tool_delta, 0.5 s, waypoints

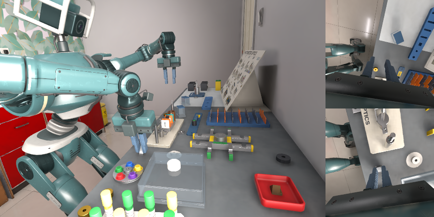R -87 268 497, 6 98 20, 96 0 -28, 12. L 27 143 954, -1 100 0, 95 1 -30, 30. Base. Camera 290, -2 29 96, 100 8 0

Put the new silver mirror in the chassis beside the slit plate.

R523501432500500500497 B500500500
